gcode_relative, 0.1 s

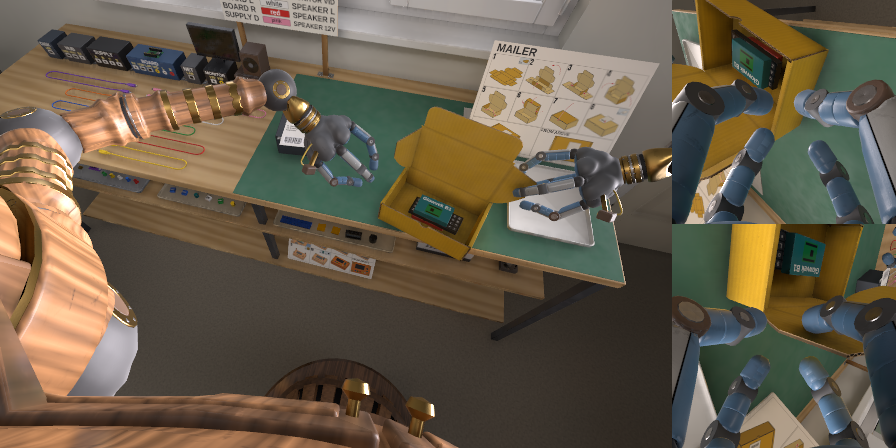R 684 -298 908, 1 77 -64, 72 44 54, 49, tips 0 -34 179, 35 0 179, 0 35 179, -32 0 179. L 636 90 908, -1 -72 -70, -70 51 -51, 33, tips 0 26 179, 27 0 179, 0 -27 179, -48 0 179. Base. Camera 103 18 1543, 50 14 -86, 26 -97 0

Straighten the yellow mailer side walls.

T1 G91 G1 X5.6 Y0.0 Z4.9 A0.0 B0.0 C0.0 S34.6
T1 M100 (index) 1.6 0.0 0.2
T1 M100 (middle) 0.0 3.6 -0.8
T1 M100 (ring) -2.7 0.0 0.2
T2 G91 G1 X9.9 Y5.6 Z3.9 A-0.8 B0.1 C0.0 S17.6
T2 M100 (thumb) 0.0 -11.4 -5.1
T2 M100 (index) -16.5 0.0 -8.7
T2 M100 (middle) 0.0 14.3 -7.8
T2 M100 (ring) 17.0 0.0 -5.0
